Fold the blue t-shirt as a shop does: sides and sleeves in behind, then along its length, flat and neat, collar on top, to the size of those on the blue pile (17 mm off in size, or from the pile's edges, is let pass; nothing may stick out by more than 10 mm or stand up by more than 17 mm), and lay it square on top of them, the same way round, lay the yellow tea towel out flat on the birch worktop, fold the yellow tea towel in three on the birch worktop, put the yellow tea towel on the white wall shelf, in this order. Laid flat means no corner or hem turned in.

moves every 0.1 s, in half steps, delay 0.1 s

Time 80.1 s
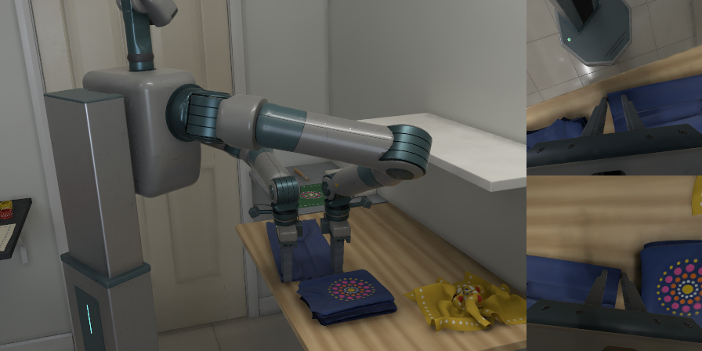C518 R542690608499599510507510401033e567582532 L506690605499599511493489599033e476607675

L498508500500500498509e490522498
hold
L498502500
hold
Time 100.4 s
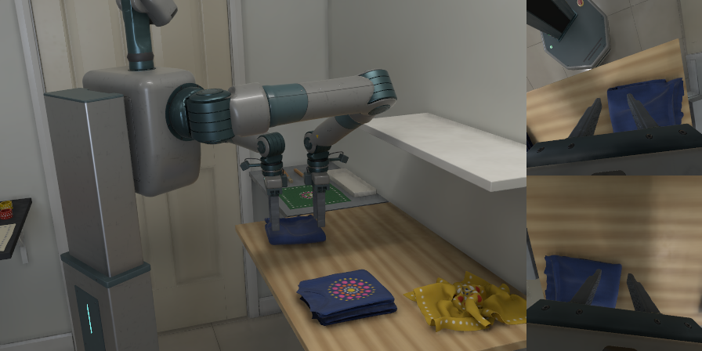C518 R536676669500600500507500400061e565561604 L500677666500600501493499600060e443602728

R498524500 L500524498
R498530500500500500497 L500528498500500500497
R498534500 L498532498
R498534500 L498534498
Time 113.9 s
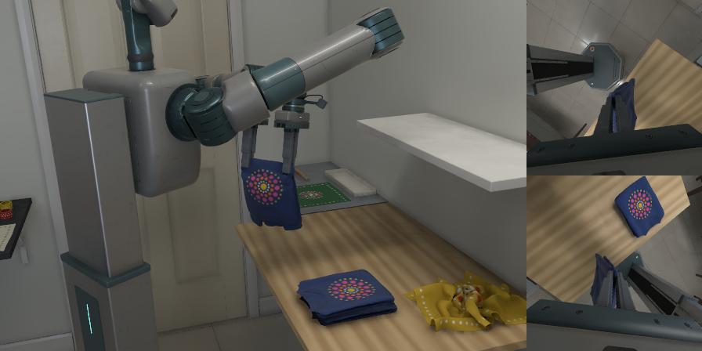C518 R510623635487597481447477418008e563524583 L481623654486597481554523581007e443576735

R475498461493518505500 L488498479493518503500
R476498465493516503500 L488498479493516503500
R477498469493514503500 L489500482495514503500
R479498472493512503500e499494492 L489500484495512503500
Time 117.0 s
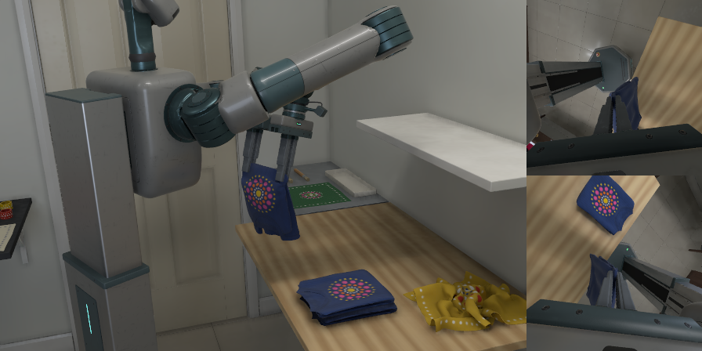C518 R507623614477595479429469437008e564523566 L483623641477595479571531563007e456579727

B495474433
B495472427
B495472425
B495473426
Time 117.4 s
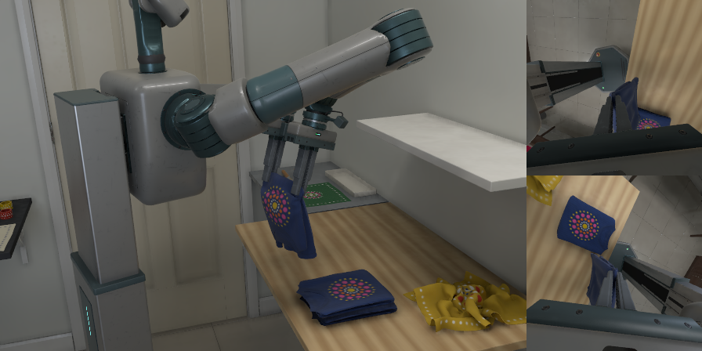C518 R515623584473595484418469452008e562523528 L498623615473595484582531548007e487579707

B495474430
B495476437
B496480448
B498485460
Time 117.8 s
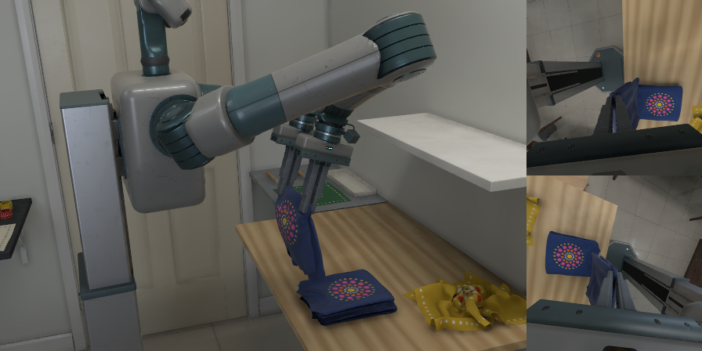C518 R517623554470595490410469469008e552523489 L506623587471595490590531531007e515579679

B499490474
hold
hold
hold
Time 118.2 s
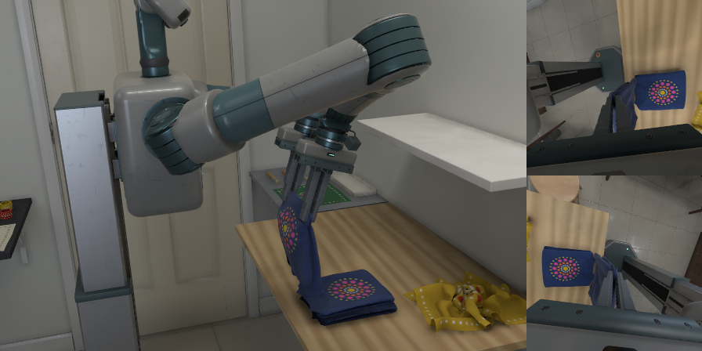C518 R517623545470595492408469475008e545523474 L507623579470595492592531525007e524579667

hold
hold
hold
hold
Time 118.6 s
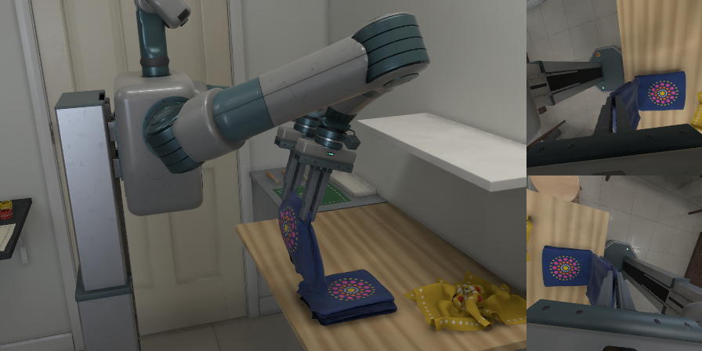C518 R517623545470595492409469474008e545523474 L507623579470595492592531525007e524579667

hold
hold
hold
hold
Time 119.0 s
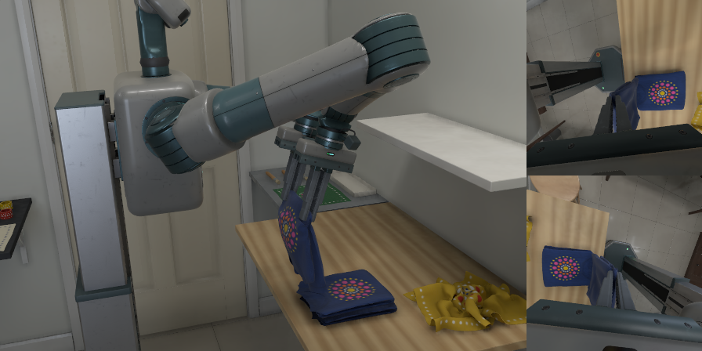C518 R517623545470595492409469474008e545523474 L507623579470595492592531525007e524579667

hold
hold
hold
hold
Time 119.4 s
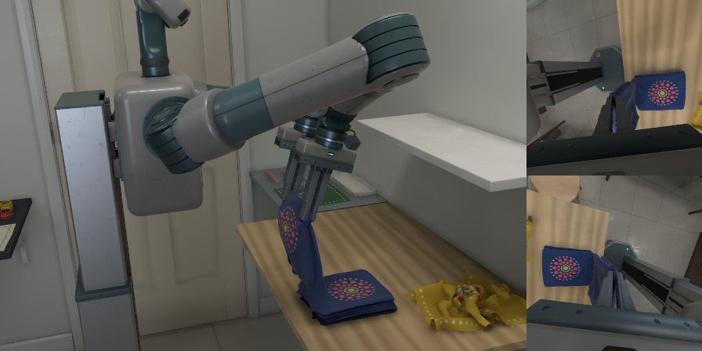C518 R517623545470595492409469474008e545523474 L507623579470595492592531525007e524579667

hold
hold
hold
hold
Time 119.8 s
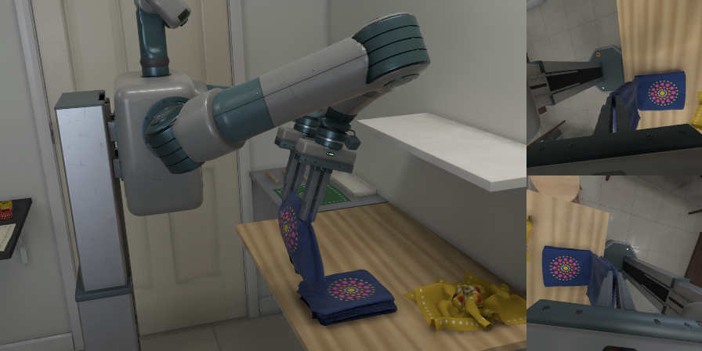C518 R517623545470595492409469474008e545523474 L507623579470595492592531525007e524579667

hold
hold
hold
hold
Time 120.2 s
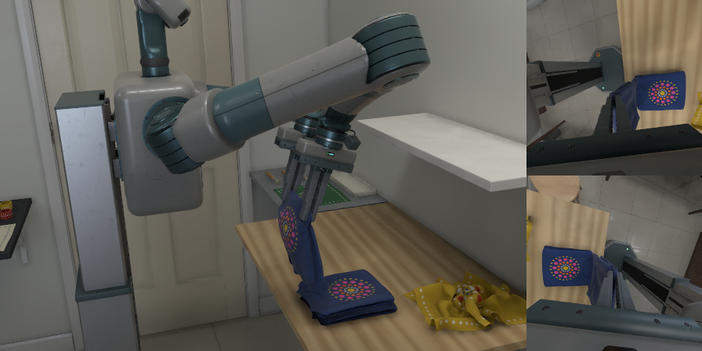C518 R517623545470595492409469474008e545523474 L507623579470595492592531525007e524579667

hold
hold
hold
hold
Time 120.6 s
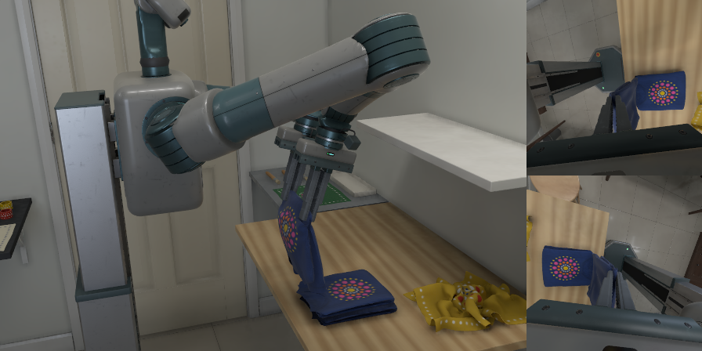C518 R517623545470595492409469474008e545523474 L507623579470595492592531525007e524579667

R490504500 L490504500
R482508499 L482508499
R472516497500500502500 L472516497500500502500
R468520496 L468520498
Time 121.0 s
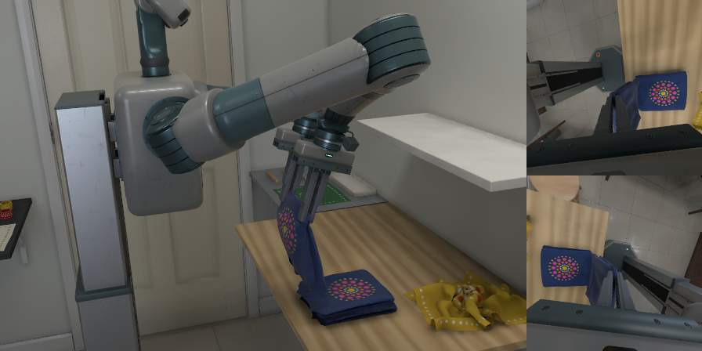C518 R515624545470595492409469474008e546524474 L506624579470595492592531525007e524579667

R468526496497500504500e511512516 L466528498497500504500
R470532496497502504500e509500526 L468532498497500506500
R478540498497502506500e513506529 L476540500497500506500
R486546501497500508500e520522526 L487546502499500508500
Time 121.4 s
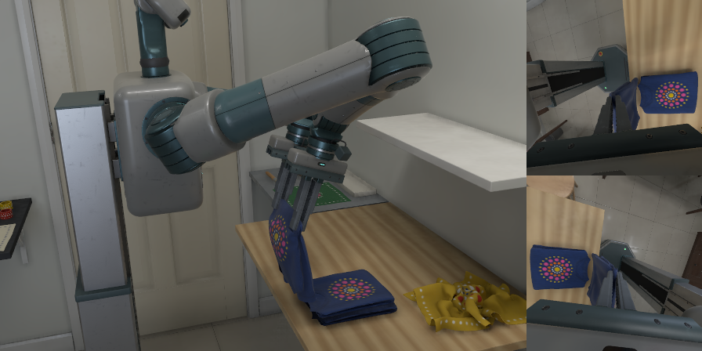C518 R510629544468594491409467475008e547525477 L501629578468594491591533525007e523584667

R498554502496500509500 L498554502498502510500
R506560503496500511500 L506562503495500513500
R513562505495500513500 L513562505495500515500
R521560506495500515500 L519560508495500515500
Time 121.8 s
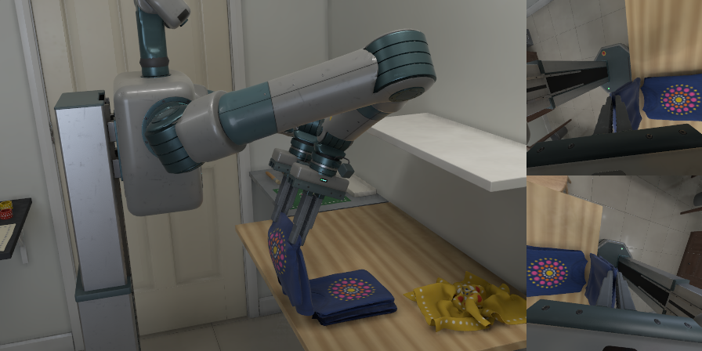C518 R510638544462592489412461475008e551530481 L501638579462592490589539524007e521591668

R531554510495502515500 L531554510495502515500
R543548512495502517500 L540548514495500517500
R550544515495502517500 L552544516495500517500
R556542516495500517500 L556542516495500517500
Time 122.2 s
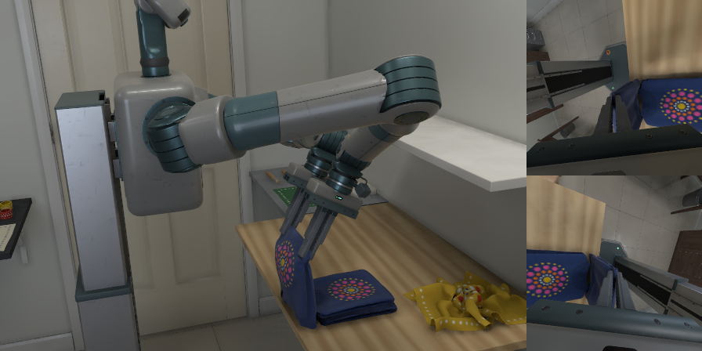C518 R516647546453587487416451477008e554541484 L507647580453587487584549523007e517599670

R556540516495500517500 L556540516495500517500
R552540516495500515500 L552540516495500517500
R546540515495500515500 L546540515495500515500
R543538512495500513500 L542538514495500513500
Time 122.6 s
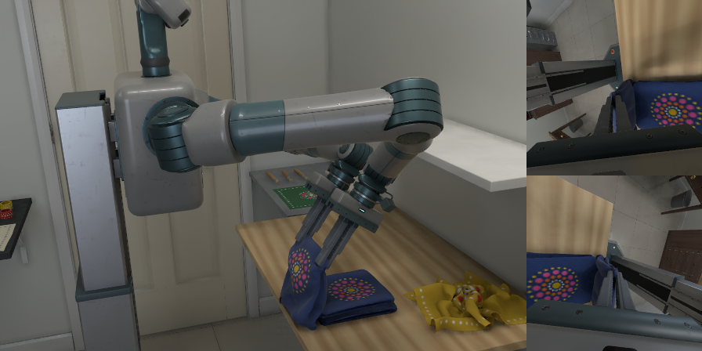C518 R526654548444581484422442479008e557550488 L516654583443581485578559522007e516603669

R537536511495500513500 L536536513496500511500
R535532510496500511500 L535532510496500509500
R529530509496500509500 L531530508497500508500
R527526509499500508500 L527526509499500508500
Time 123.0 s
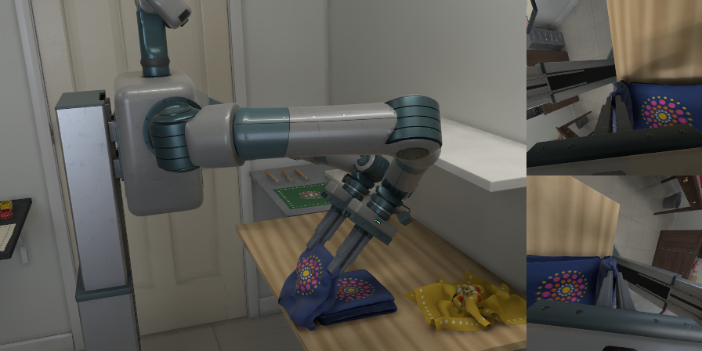C518 R533661550438576483426435480008e559559493 L523661584438576483573565520007e516607666

R519522506499500506500 L521522508499500506500
R515516505499500506500 L515516505499500506500
R508510501 L508510503
R504504503
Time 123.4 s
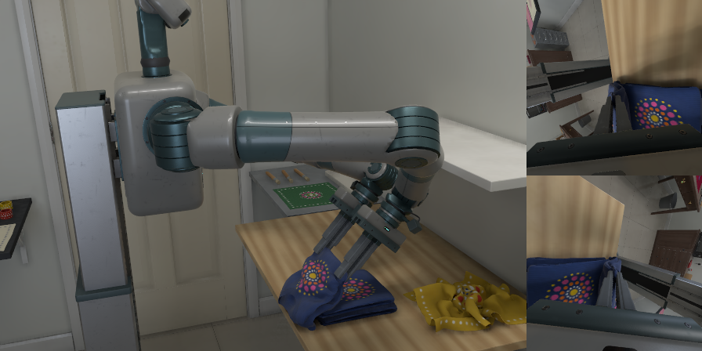C518 R536664551435573482429432480008e560564497 L527664585434573482571568520007e516608663

hold
hold
hold
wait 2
Re499520496
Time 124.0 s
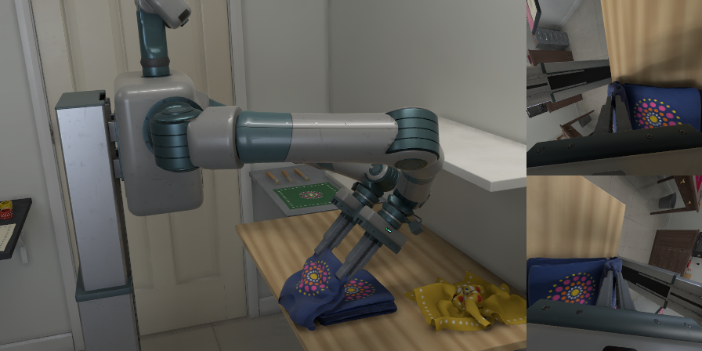C518 R537665551434573482429432480008e560565498 L527665585434573482571568520007e516609662

Re496542479
Re493562472
Re490572468
Re487570469
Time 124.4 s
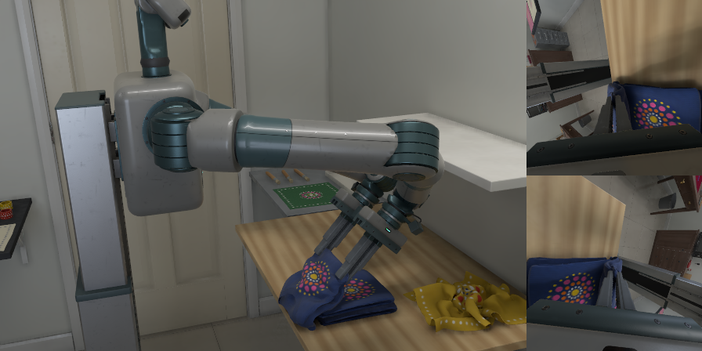C518 R537665551434573482429432480008e559570495 L527665586434573482571568520007e516609662

Re486572475
Re486570479
Re483570481
Re486560489
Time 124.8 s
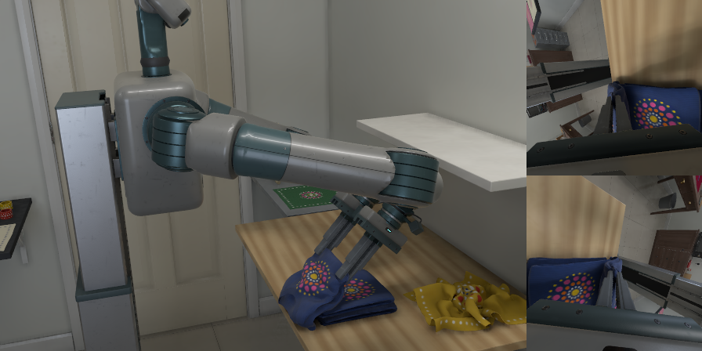C518 R537665551434573482429432480008e557581489 L527665585434573482571568520007e516609662

hold
hold
hold
hold
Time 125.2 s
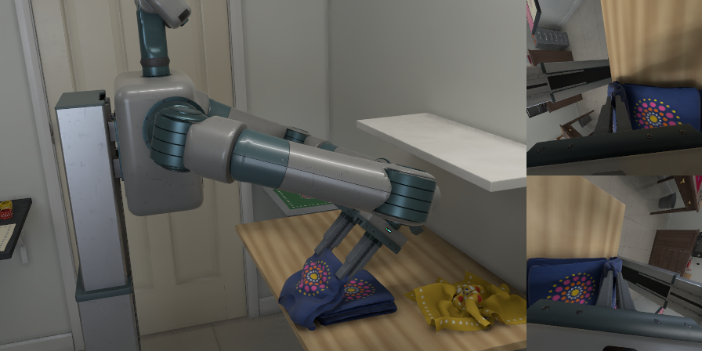C518 R537665551434573482429432480008e555588487 L527665586434573482571568520007e516609662

R504502501 L504502503
R509506504 L511508504
R519512506 L519514506
R525518507 L525518507
R533522508 L531522508
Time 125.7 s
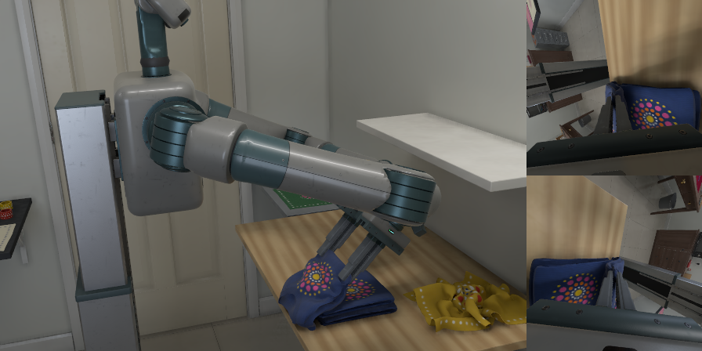C518 R539666552434573482430432480008e555589488 L530667586434573482570568520007e517609661

R537524511 L537524511
R543526512 L543526512
R546526513 L546526515
R548526513 L548526515
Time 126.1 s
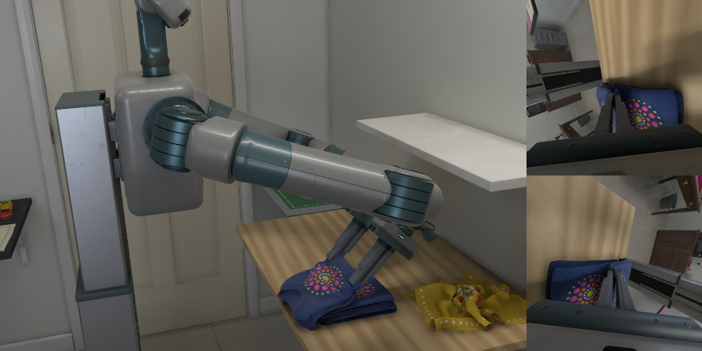C518 R546671553434573482430431480008e556591493 L536671588434573482570569519007e518609657

R548526513 L548526515
R546524515 L546524513
R544522514 L544522514
R542518514 L540518514
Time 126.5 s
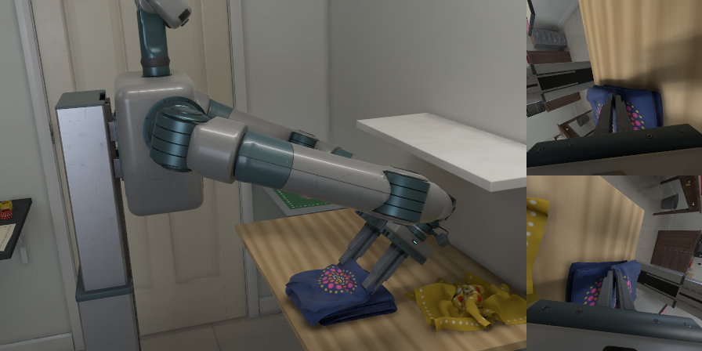C518 R554675556434573482430431480008e556594500 L545675590434573482570569519007e520608650

R536516513 L536516513
R531512510 L531512510
R523508508 L523508508
R513504505 L513504506
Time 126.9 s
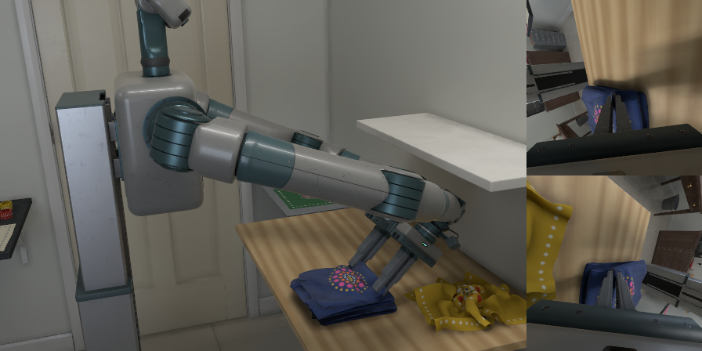C518 R561678557434573482430431481008e556595507 L551678591434573482570569519007e522607642

R506502503
hold
hold
R498500500501500496500 L498498502501500496500
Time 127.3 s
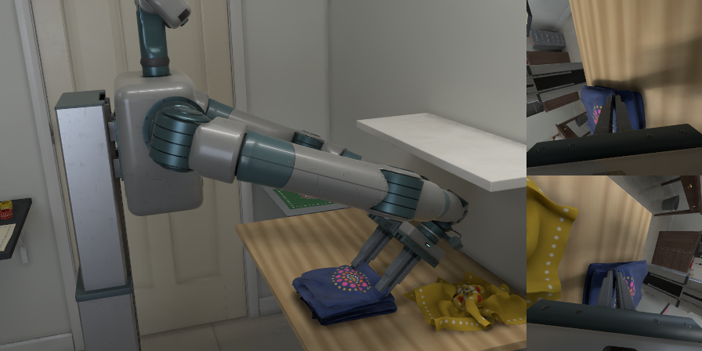C518 R562678558434573482430431481008e556596510 L553679592434573482570568519007e523607639

R498500500501500492500 L496498501501500492500
R496500499502500488500 L496498501502500490500e500494524
R494498501503500486500 L494496501504500489500
R492496499505500483500 L492494501505500485500
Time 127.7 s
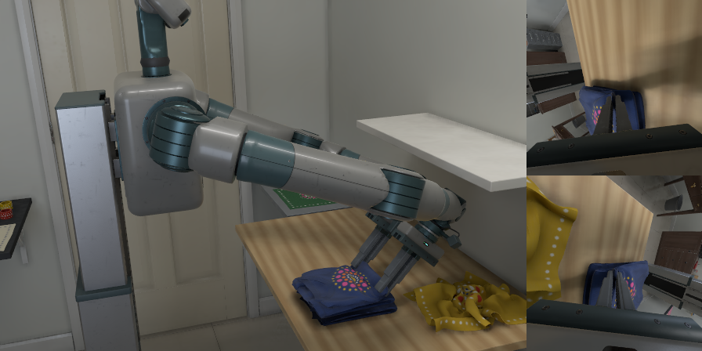C518 R562678558437575482427434480008e556595508 L553679592437576483573565520007e522606643

R488496498505500483500 L488494500505500483500
R484494497506500479500 L484492497506500481500
R480490496506500479500 L478488496506500479500
R474482495508500477500 L472482495506500477500
